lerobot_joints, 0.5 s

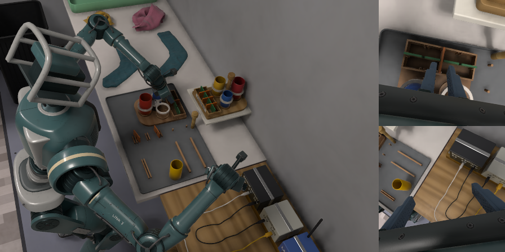R joints 63 61 -27 91 -92 101 -20, 506 -365 279, 35 36 -86, 70 -71 -1, 110. L joints 99 47 -116 106 -116 56 68, 538 214 72, 46 -2 -89, -3 -100 1, 21. Torso joints 337. Base. Camera 28 -872 1369, 32 54 -78, 92 -38 11
{"right_j1.pos": 63.0, "right_j2.pos": 60.6, "right_j3.pos": -26.5, "right_j4.pos": 91.4, "right_j5.pos": -91.8, "right_j6.pos": 101.1, "right_j7.pos": -20.3, "right_grip.pos": 100, "left_j1.pos": 99.5, "left_j2.pos": 47.2, "left_j3.pos": -116.4, "left_j4.pos": 106.2, "left_j5.pos": -116.3, "left_j6.pos": 56.1, "left_j7.pos": 68.3, "left_grip.pos": 19, "t1.pos": 336.8, "forward.pos": 0.0, "left.pos": 0.0, "turn_left.pos": 0.0}

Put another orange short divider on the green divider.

{"right_j1.pos": 63.0, "right_j2.pos": 60.6, "right_j3.pos": -26.5, "right_j4.pos": 91.4, "right_j5.pos": -91.8, "right_j6.pos": 101.1, "right_j7.pos": -20.3, "right_grip.pos": 100, "left_j1.pos": 104.1, "left_j2.pos": 49.7, "left_j3.pos": -115.7, "left_j4.pos": 110.8, "left_j5.pos": -105.8, "left_j6.pos": 53.3, "left_j7.pos": 46.9, "left_grip.pos": 23, "t1.pos": 336.8, "forward.pos": -0.1, "left.pos": 0.0, "turn_left.pos": 0.0}
